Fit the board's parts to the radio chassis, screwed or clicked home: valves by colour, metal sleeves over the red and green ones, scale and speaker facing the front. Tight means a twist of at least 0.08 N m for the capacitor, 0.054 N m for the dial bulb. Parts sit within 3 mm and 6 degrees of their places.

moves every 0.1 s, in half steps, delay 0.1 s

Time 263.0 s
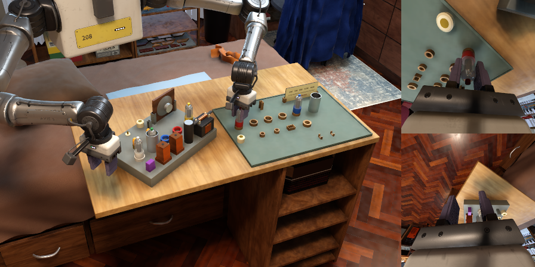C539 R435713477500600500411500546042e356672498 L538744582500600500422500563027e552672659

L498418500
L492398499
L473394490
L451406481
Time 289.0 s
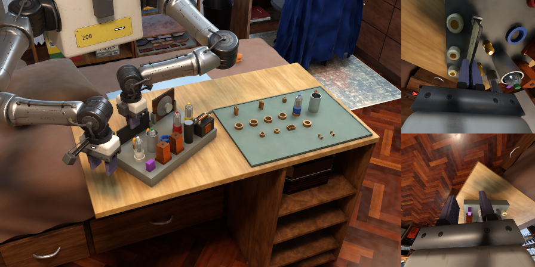C539 R435713477500600500411500546042e356672498 L445735554500600500577500436004e520678586

L500516500
L500510500
hold
hold
hold
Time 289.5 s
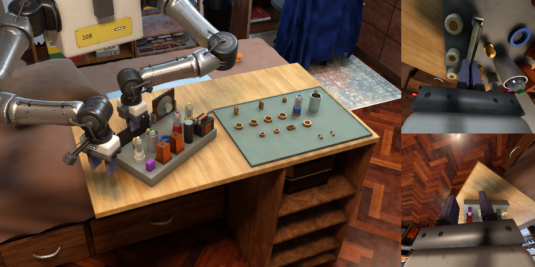C539 R435713477500600500411500546042e356672498 L445737554500600500577500436004e519680586

L500508500
L500506500500500500511
L500504500
hold
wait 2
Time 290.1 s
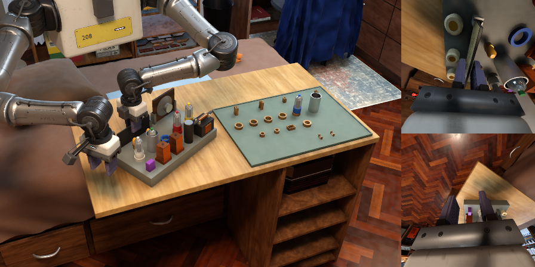C539 R435713477500600500411500546042e356672498 L445738554500600500577500436015e519680586

hold
L500476500
L502450502500498500539
L514424503500488500500
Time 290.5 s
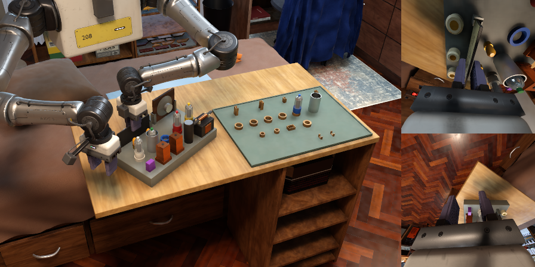C539 R435713477500600500411500546042e356672498 L445735554500600500577500436015e520679586

L529414508500478500500
L547430515500472500500
L560458522500470500500
L576486529502468500500
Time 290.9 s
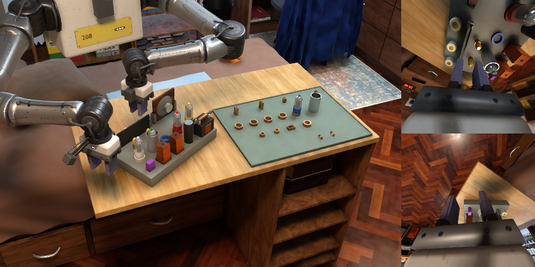C539 R435713477500600500411500546042e356672498 L452720556500600499586500449027e525670588

L588498533500468500500
L600506534500468500500
L604508536500468500500
L607510537502468500500
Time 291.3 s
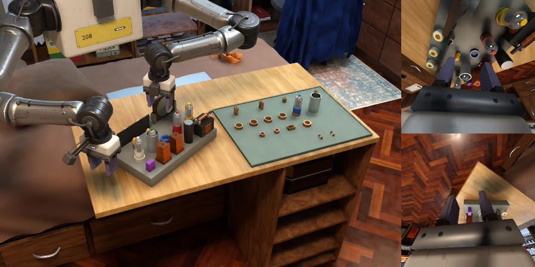C539 R435713477500600500411500546042e356672498 L470719562499600499595500470054e538669604

L607508539502470500500
L607508539500470500500
L605508538500470498500
L605508538500468498500
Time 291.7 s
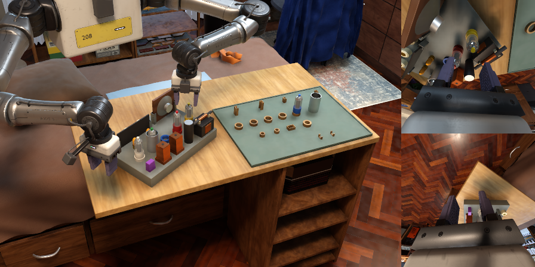C539 R435713477500600500411500546042e356672498 L492721570499600499600501492054e549668626

L606508535500468500500e518484597
L609508537500468500500e514480597
L607506537500470500500
L605508538502470500500
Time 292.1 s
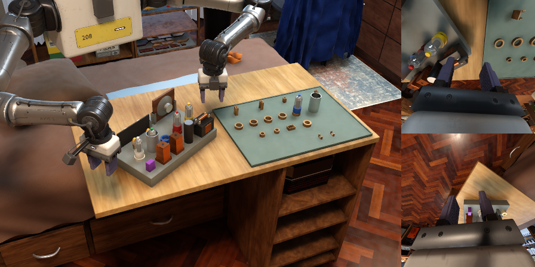C539 R435713477500600500411500546042e356672498 L514722578500600499599500514054e553665647

L605508538502470500500
L607508537500470498500
L607506537500470498500
L607508537500468498500
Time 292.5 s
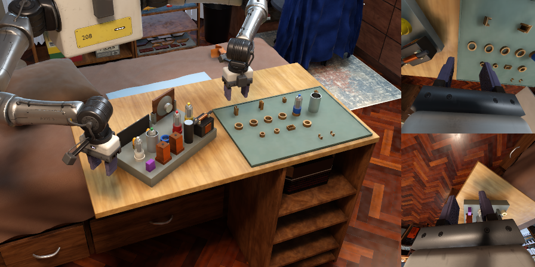C539 R435713477500600500411500546042e356672498 L536724585500600500594500535054e553663663

L607508537500468500500
L607508537500468500500
L607506537500470500500
L607506537500470498500
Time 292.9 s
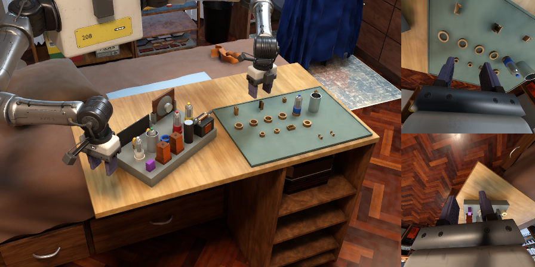C539 R435713477500600500411500546042e356672498 L558725593500600500583501556054e552662672

L605508538500470498500e499492510
L604508536500470500500
L606508535500468500500
L607508537500468498500
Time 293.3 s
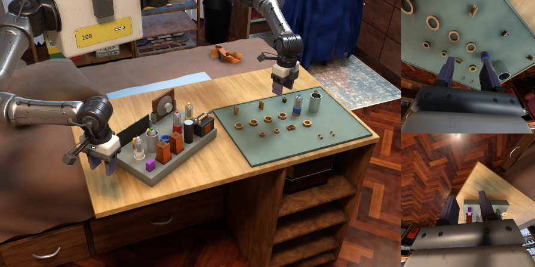C539 R435713477500600500411500546042e356672498 L580727600499600500569501572054e551661675

L605508538500470498500
L604506536500470500500
L600510534500470500500
L584520527502474498500
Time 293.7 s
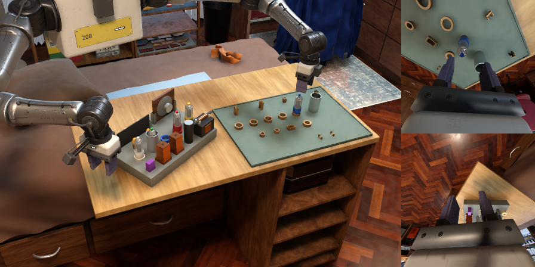C539 R435713477500600500411500546042e356672498 L602728608499600499551501586054e552663671

L561530520502480498500
L535540512
L516542505
L506528500
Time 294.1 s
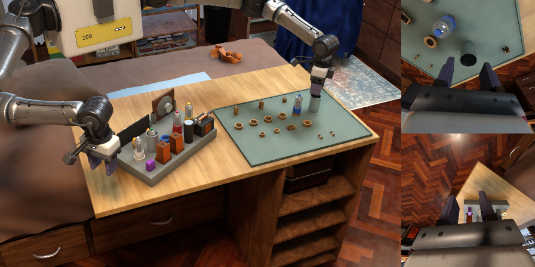C539 R435713477500600500411500546042e356672498 L613735612500600500541500591054e553667663

L502512500
hold
hold
L498518498e501500492
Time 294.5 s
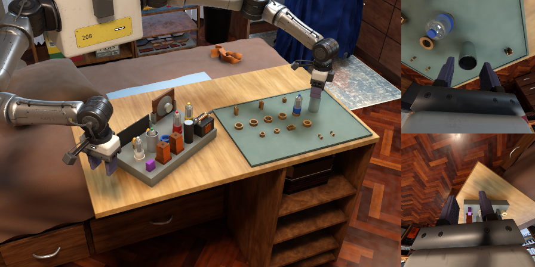C539 R435713477500600500411500546042e356672498 L614737612500600500541500591054e553668661

L498536496
L500540496
L500534498500498500500
L500518500
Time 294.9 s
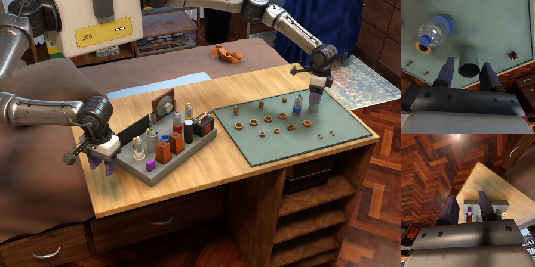C539 R435713477500600500411500546042e356672498 L614744612500600500541500591054e552670659

hold
hold
L500500500500500500460
L500500498500500500460
L500500498500500500460
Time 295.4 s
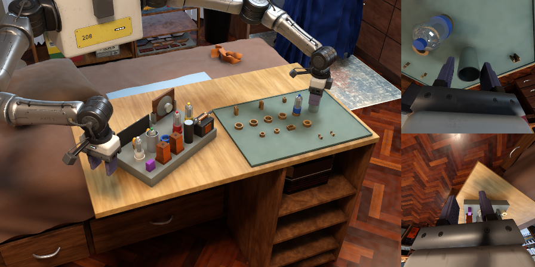C539 R435713477500600500411500546042e356672498 L614745612500600500541500591054e552671658

L500500500
L500500500500500500460
L500500500500500500460
L500500500500500500490
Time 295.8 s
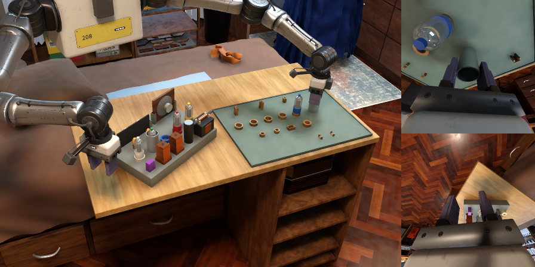C539 R435713477500600500411500546042e356672498 L614745612500600500541500591041e552671658

L500500500500500500490
L500500500500500500490
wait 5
L500476500
L500450500
L498418498
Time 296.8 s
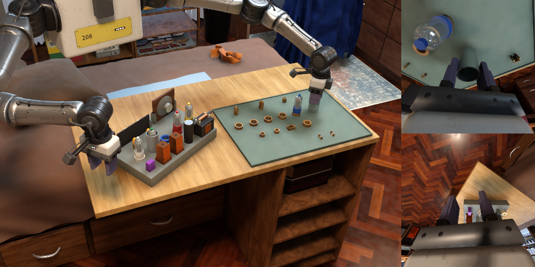C539 R435713477500600500411500546042e356672498 L614744611500600500541500591040e552671658

L490402497
L467400488
L443414480
L420440469
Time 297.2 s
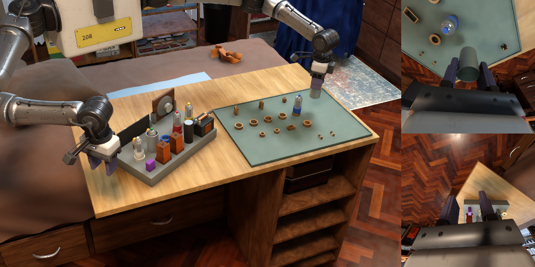C539 R435713477500600500411500546042e356672498 L611726610501600500541500591040e553663666

L404464464e494480536
L395482460e496484526
L391490459
L391494461
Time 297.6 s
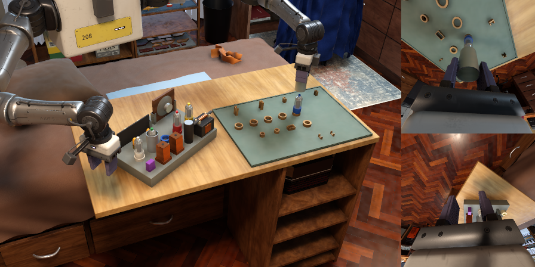C539 R435713477500600500411500546042e356672498 L593716604501600500541499591040e552658674

L391492461
L391494459
L393494459
L393494459
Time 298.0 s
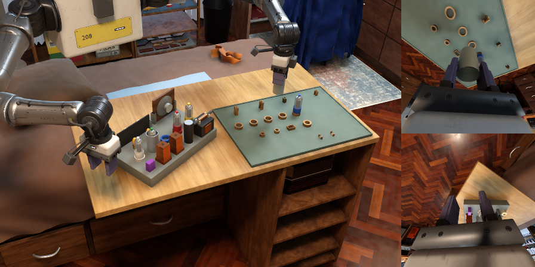C539 R435713477500600500411500546042e356672498 L570714596501600500541499591040e552658675

L391492459e506500472
L391494459500502502500e508498461
L393492459e507500451
L393492459e509502445
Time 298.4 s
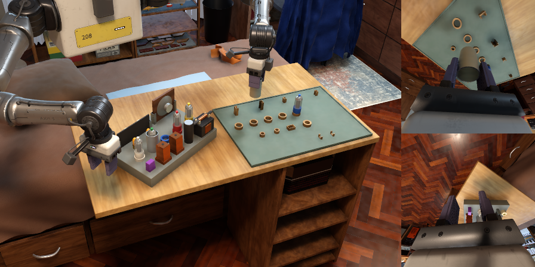C539 R435713477500600500411500546042e356672498 L548713588501600500541500591040e553658669

L391492459
L393492461
L393488461
L393492459
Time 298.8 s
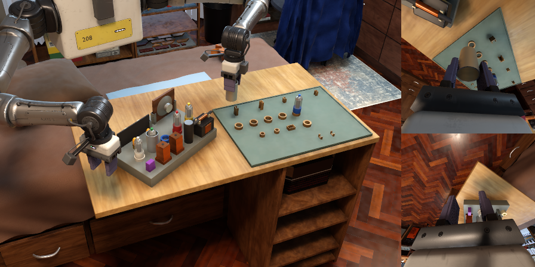C539 R435713477500600500411500546042e356673498 L526711580501600500541500591040e554659656

L393492461
L393492461
L395492460
L395498460
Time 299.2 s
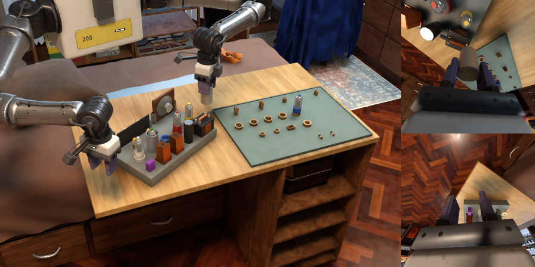C539 R435713477500600500411500546042e356672498 L504709572500600500541500591040e552660638

L401504462e470506402
L422510471e471504422
L449512481
L475510492
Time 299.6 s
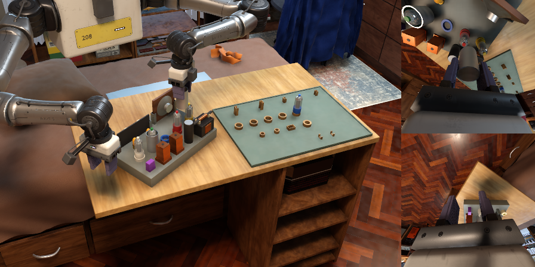C539 R435713477500600500411500546042e356672498 L485709564500600500541500591040e546662618

L492502499498500500500
L500500500
hold
hold
